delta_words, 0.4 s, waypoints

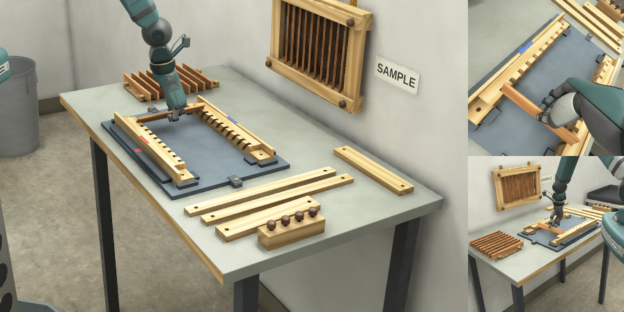R -155 713 1639, -17 81 56, 44 57 -70, 2, tips 15 38 124, 21 56 125, 4 56 126. Base. Camera 763, 1 46 89, 100 -1 0

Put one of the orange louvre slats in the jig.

R left 6 down 15 away 10 tipaway 0 close 2t501511497i499495499m501496498 B500500500
